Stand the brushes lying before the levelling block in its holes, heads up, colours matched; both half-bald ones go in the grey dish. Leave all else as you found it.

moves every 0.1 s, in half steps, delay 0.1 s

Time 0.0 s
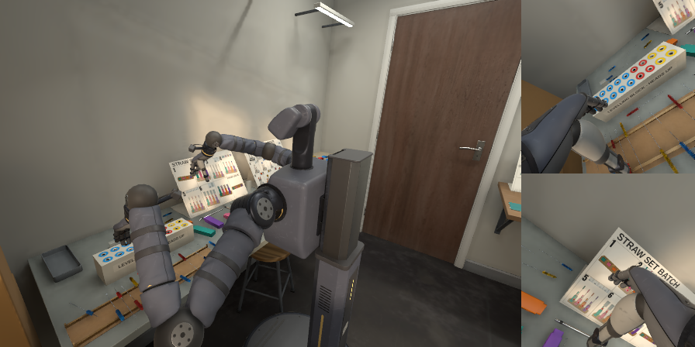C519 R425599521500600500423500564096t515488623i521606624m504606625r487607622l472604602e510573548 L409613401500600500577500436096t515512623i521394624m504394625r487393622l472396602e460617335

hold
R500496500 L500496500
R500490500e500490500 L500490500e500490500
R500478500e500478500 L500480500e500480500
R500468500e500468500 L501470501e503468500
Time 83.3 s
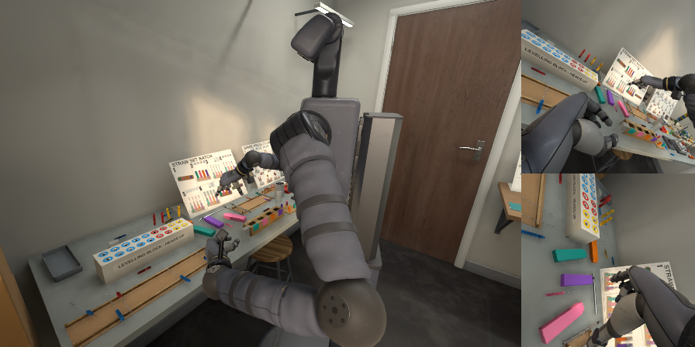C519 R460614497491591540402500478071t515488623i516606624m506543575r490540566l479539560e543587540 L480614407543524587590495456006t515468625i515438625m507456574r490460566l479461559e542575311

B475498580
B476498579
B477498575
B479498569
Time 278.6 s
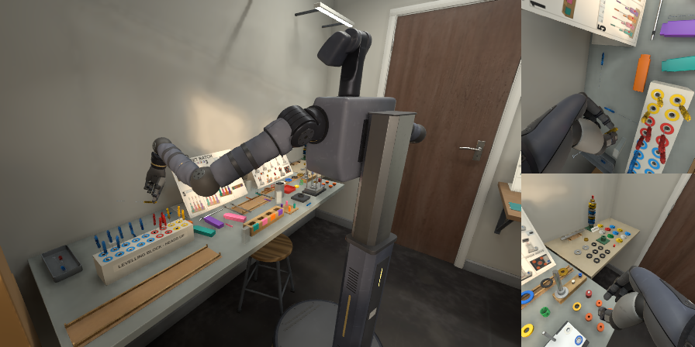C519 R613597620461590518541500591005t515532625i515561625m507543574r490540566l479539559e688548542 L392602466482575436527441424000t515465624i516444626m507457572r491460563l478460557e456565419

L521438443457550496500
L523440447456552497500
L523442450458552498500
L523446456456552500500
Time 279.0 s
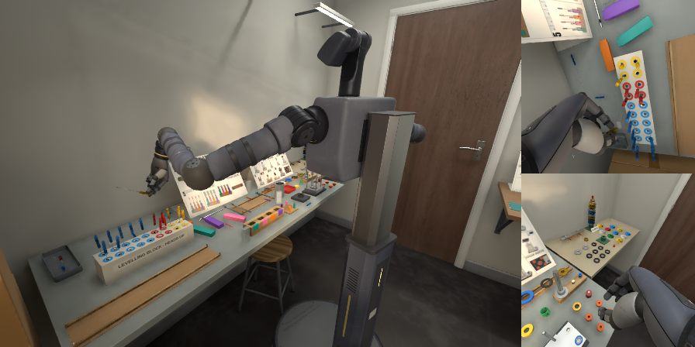C519 R613597620461590518541500591005t515532625i515561625m507543574r490540566l479539559e688548542 L396588454456554428499420441000t515465624i516444626m507457572r491460563l478460557e454555409

L524448457455552501500
L526450461455552504500
L525452465455550504500
L525456471455550504500
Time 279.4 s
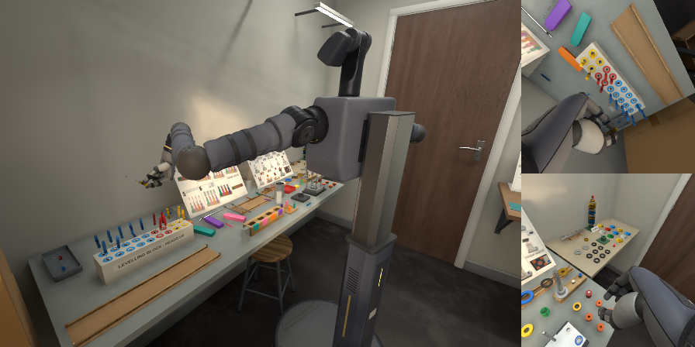C519 R613597620461590518541500591005t515532625i515561625m507543574r490540566l479539559e688548542 L400576445428529437484405474000t515465624i516444626m507457572r491460563l478460557e455541398

L523460472453550506500
L525466477452550507500
L524470481452548507500
L522474485452548507500
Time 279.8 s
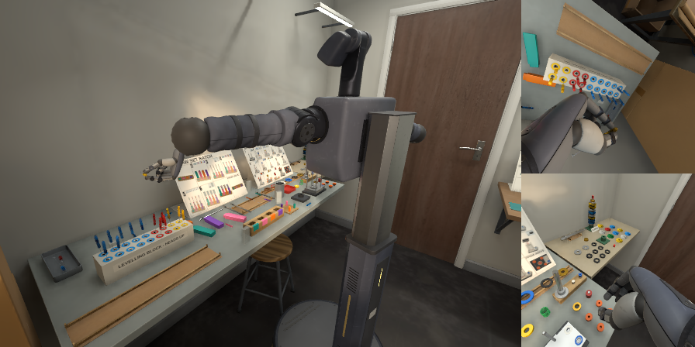C519 R613597620461590518541500591005t515532625i515561625m507543574r490540566l479539559e688548542 L404568441408507462487402515000t515465624i516444626m507457572r491460563l478460557e458520392

L521478490452548507500
L521486495451546508500
L520492499448546509500
L517498502448544509500
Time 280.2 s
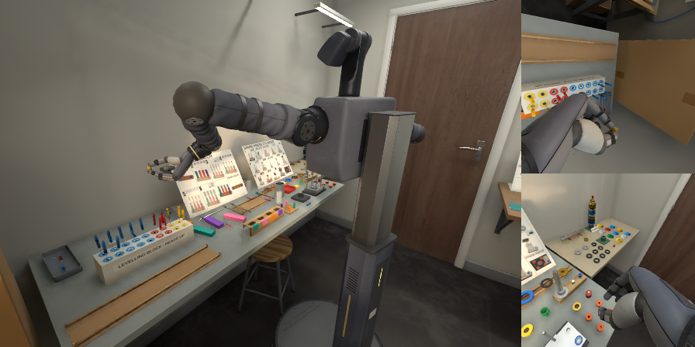C519 R613597620461590518541500591005t515532625i515561625m507543574r490540566l479539559e688548542 L409563441400493497505414551000t515465624i516444626m507457572r491460563l478460557e461504393

L516504507448542509500
L515514514446542507500
L515524519445542509500
L513536524445538509500
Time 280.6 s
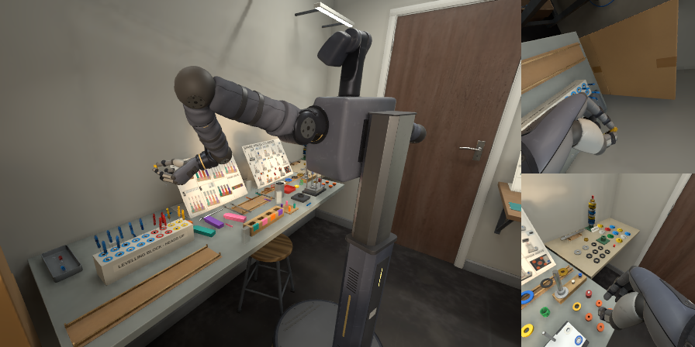C519 R613597620461590518541500591005t515532625i515561625m507543574r490540566l479539559e688548542 L412565444405493532530441575000t515465624i516444626m507457572r491460563l478460557e459499398

L512548528444536507500
L508560532445534506500
L507570537451530506500
L505578535458524504500
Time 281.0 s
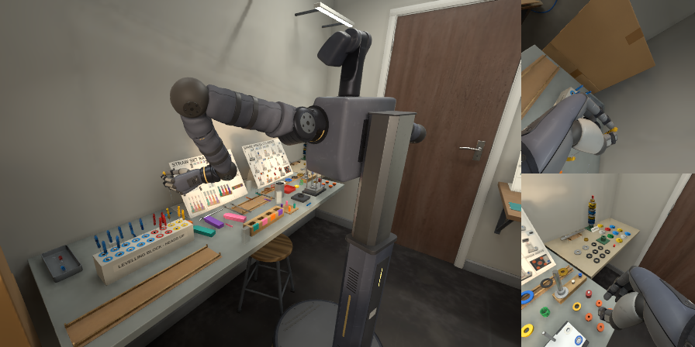C519 R613597620461590517541500591005t515532625i515561625m507543574r490540566l479539559e688548542 L415576452417506556553476581000t515465624i516444626m507457572r491460563l478460557e455512400

L504578531466518504500
L502564518479512502500
L502546510489506500500
L502522507
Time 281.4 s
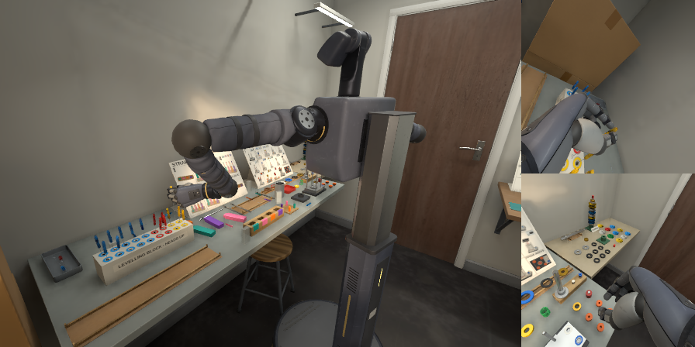C519 R613597620461590518541500591005t515532625i515561625m507543574r490540566l479539559e688548542 L416591457424517563563494578000t515465624i516444626m507457572r491460563l478460557e460535390

hold
hold
L500500500
L500504500
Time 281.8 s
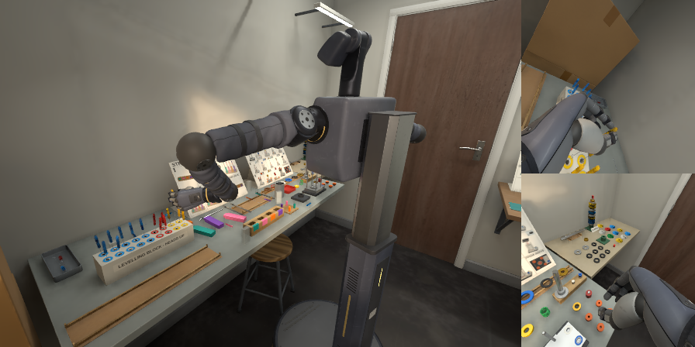C519 R613597620461590517541500591005t515532625i515561625m507543574r490540566l479539559e688548542 L416593458424518563563495577000t515465624i516444626m507457572r491460563l478460557e460536389

L500516500504500501500
L500530500506502503500
L500530500504502501500
L500522500
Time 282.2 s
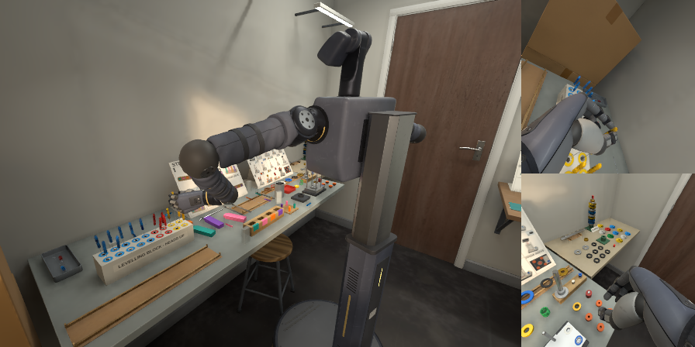C519 R613597620461590518541500591005t515532625i515561625m507543574r490540566l479539559e688548542 L416597458425515564564494577000t515465624i516444626m507457572r491460563l478460557e464544387

L500514500
L501510499
L501508499
L500512500
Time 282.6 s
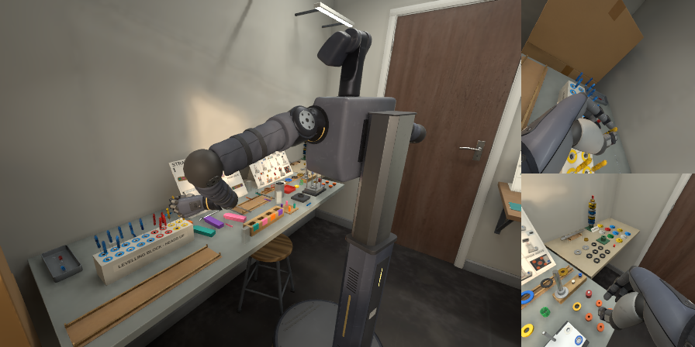C519 R613597620461590518541500591005t515532625i515561625m507543574r490540566l479539559e688548542 L416600458425515564564493577000t515465624i516444626m507457572r491460563l478460557e465547386

L500522500
L500532500
L500540500
L500542500
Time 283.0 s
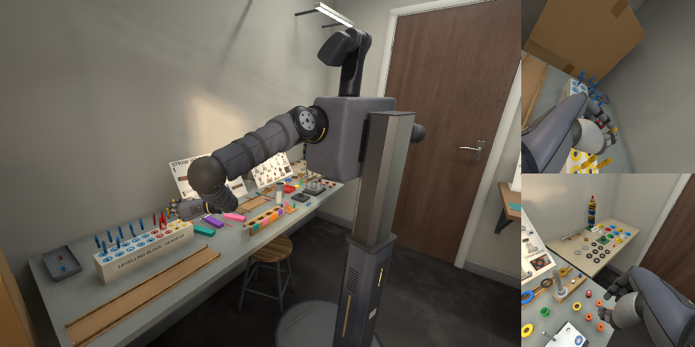C519 R613597620461590518541500591005t515532625i515561625m507543574r490540566l479539559e688548542 L416606458425515564564493577000t515465624i516444626m507457572r491460563l478460557e468554386

L501542501
L501538499
L501526499
L500516500
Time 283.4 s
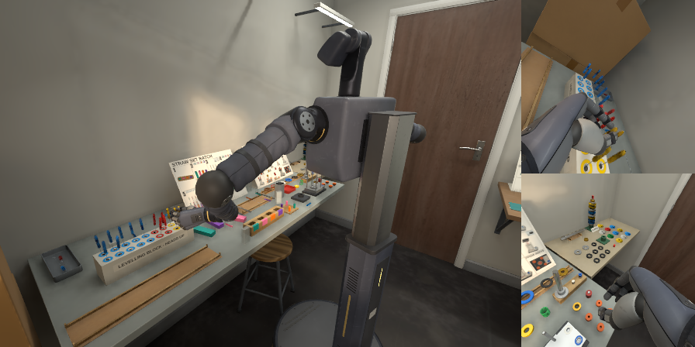C519 R613597620461590518541500591005t515532625i515561625m507543574r490540566l479539559e688548542 L416614458425515564564493577000t515465624i516444626m507457572r491460563l478460557e472561386

L500508500
hold
hold
Lt501498500
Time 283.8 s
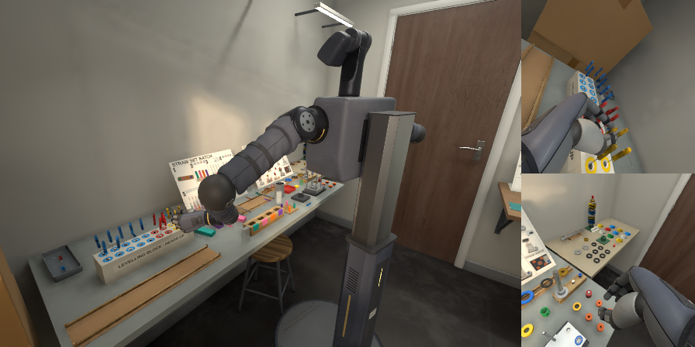C519 R613597620461590518541500591005t515532625i515561625m507543574r490540566l479539559e688548542 L416616458425515564564493577000t515465624i516444626m507457572r491460563l478460557e472562386

Lt500499500i500501500
Lt500501500i500499500
Lt500502500i500498500
Lt500504500i500496500
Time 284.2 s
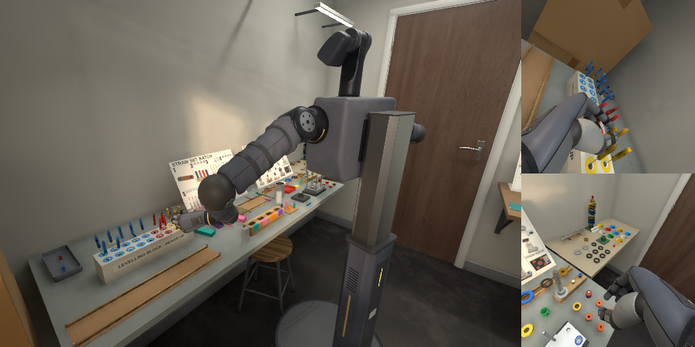C519 R613597620461590518541500591005t515532625i515561625m507543574r490540566l479539559e688548542 L416616458425515564564493577001t515466624i516443626m507457572r491460563l478460557e472562386

Lt500504500i500496500
Lt500502500i499495500m500500501r500500501l500500501
Lm500500502r500500502
Lt500499500
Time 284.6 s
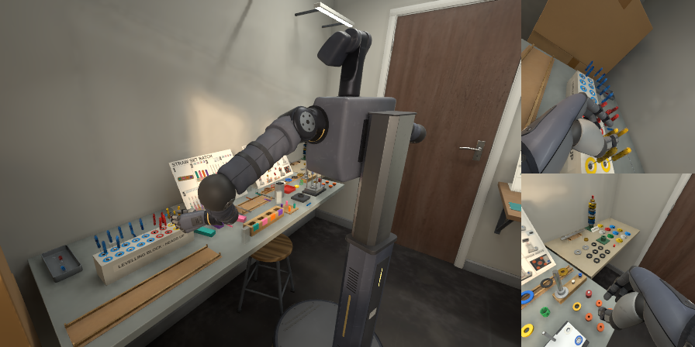C519 R613597620461590518541500591005t515532625i515561625m507543574r490540566l479539559e688548542 L416616458425515564564493577006t515469624i516438626m507457572r491460564l478460558e472562386

Ll500500501
Lm500500501
Li500500499l501501501
L501496499
L514480494503498497500
L528460494507496493500
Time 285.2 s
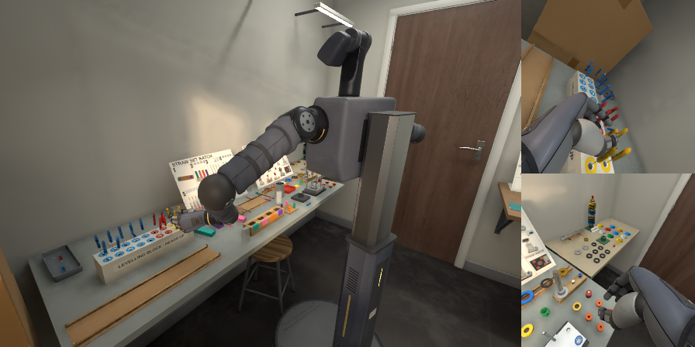C519 R613597620461590518541500591005t515532625i515561625m507543574r490540566l479539559e688548542 L416615458425515564564493577006t515468624i516438625m507457574r491460565l479461559e471560386

L543448507515494478500
L552446527522492463500r499500501
L554456545526492453500
L550470558527492448500
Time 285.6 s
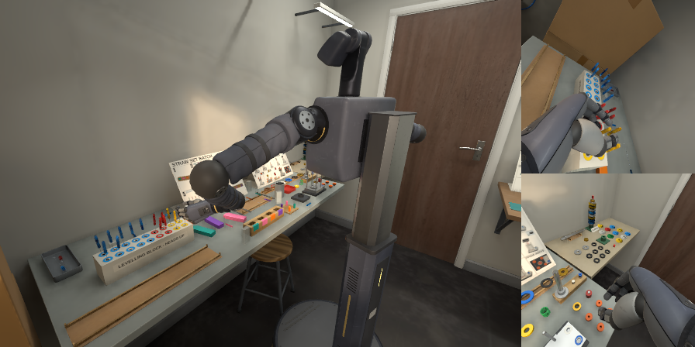C519 R613597620461590518541500591005t515532625i515561625m507543574r490540566l479539559e688548542 L426605461425523563556472578006t515468624i516438625m507457574r490460566l479461559e466549386

L547482567527492446500e499520510
L549490568525492444500
L550496569524494443500
L552500574521496443500
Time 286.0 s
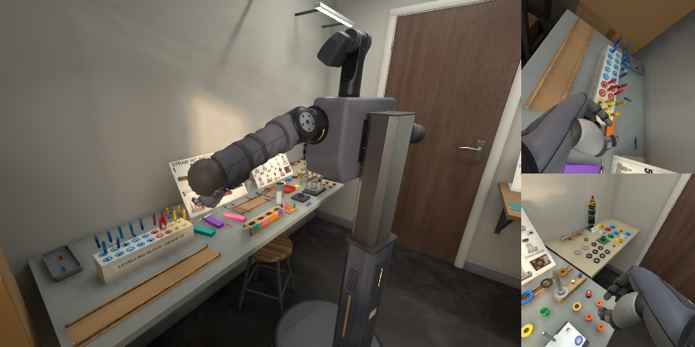C519 R613597620461590518541500591005t515532625i515561625m507543574r490540566l479539559e688548542 L437602474434539564533439572006t515468624i516438625m507457574r490460566l479461559e467556389

L555506579518498443500
L559510580517498442500e499566559
L563514582514500442500e491552568
L567516583510502443500e484538575
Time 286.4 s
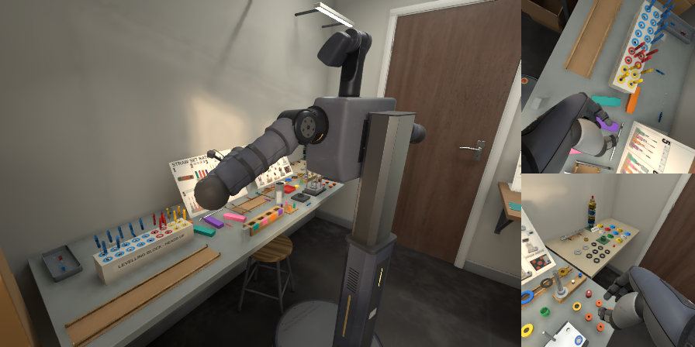C519 R613597620461590518541500591005t515532625i515561625m507543574r490540566l479539559e688548542 L450604491452555569501422563006t515468624i516438625m507457574r490460566l479461559e466570401

L573518583507502446500e490544584
L577522584503500448500e491540588
L583524584497502451500e498540595
L586524581493502452500e500530596
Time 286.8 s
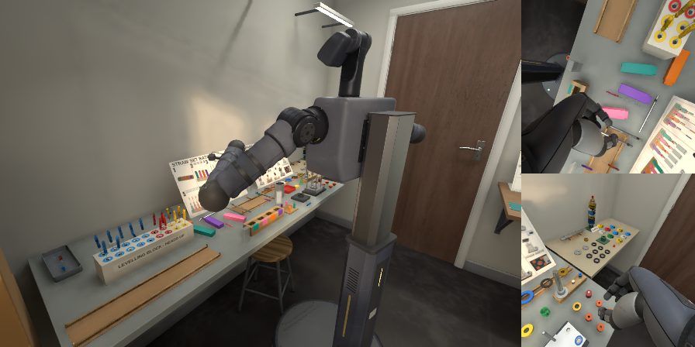C519 R613597620461590518541500591005t515532625i515561625m507543574r490540566l479539559e688548542 L467608509477567571471426560006t515468624i516438625m507457574r490460566l479461559e464578420

L591526578489500456500e510532600
L594526575485500461500e514526604
L600526572481498465500e520522607
L602524569477496470500e528520607
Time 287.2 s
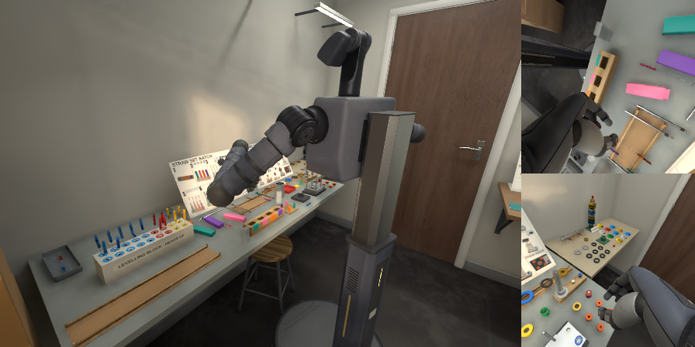C519 R613597620461590518541500591005t515532625i515561625m507543574r490540566l479539559e688548542 L488614525499577564451444567006t515468624i516438625m507457574r490460566l479461559e467584442

L606524565475494474500e531510607
L608522561471492478500e540508604
L610522555470490482500e549506602
L615520551469488487500e552498599
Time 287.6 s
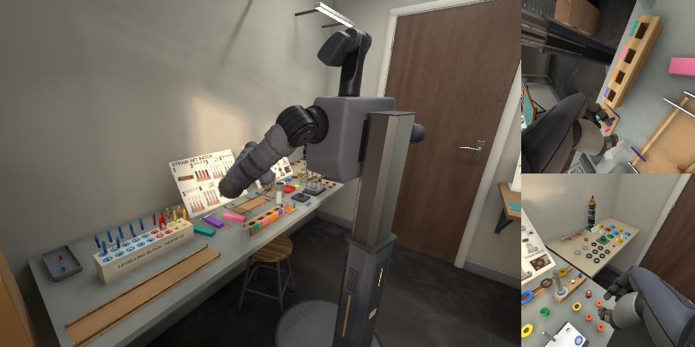C519 R613597620461590518541500591005t515532625i515561625m507543574r490540566l479539559e688548542 L514620540512589545438472573006t515468624i516438625m507457574r490460566l479461559e476586465

L616518546469486490500e547482596
L617516542467484494500e544470594
L618516538470482497500e559478586
L621514532473484499500e576488574
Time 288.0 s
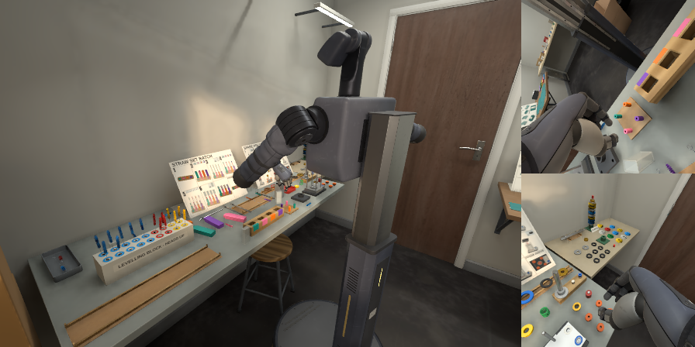C519 R613597620461590518541500591005t515532625i515561625m507543574r490540566l479539559e688548542 L536624547513596526430490570006t515468624i516438625m507457574r490460566l479461559e487582486

L618512524479488499500e570484563
L607510515487490499500e551472554
L578514508494494500500e531474537
L550516503e516482524
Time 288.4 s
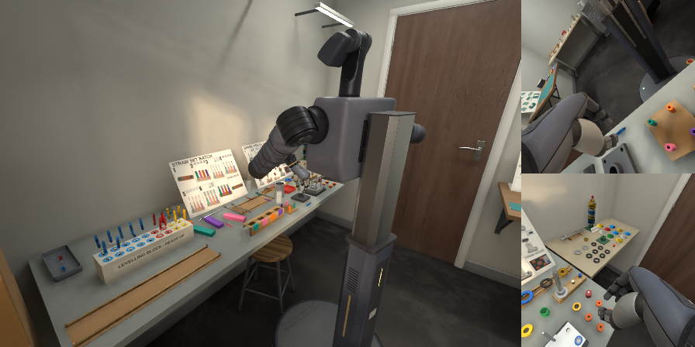C519 R613597620461590517541500591005t515532625i515561625m507543574r490540566l479539559e688548542 L562628552511599513424500565006t515468624i516438625m507457574r490460566l479461559e500577498

L523510499e505492510
hold
hold
hold
